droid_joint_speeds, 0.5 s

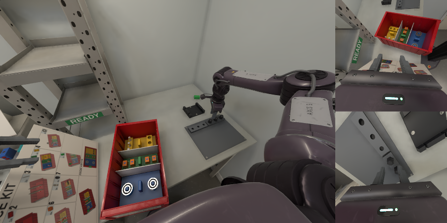R joints 109 65 -129 74 -73 10 -141, 474 -523 94, -3 -6 -100, 86 -51 0, 36. L joints 98 88 -71 119 -77 36 -136, 423 258 335, 22 -60 -77, -97 -7 -23, 50. Torso joints 787. Base. Head -24 45. Camera 129 -34 644, 64 -29 -71, -41 -91 0

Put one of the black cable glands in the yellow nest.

[-0.12, -0.02, 0.01, -0.02, 0.11, -0.01, 0.05, 0.67, 0.00, 0.00, 0.00, 0.00, 0.00, 0.00, 0.00, 0.55, 0.000, 0.000, 0.000, 0.000, 0.00, 0.00]
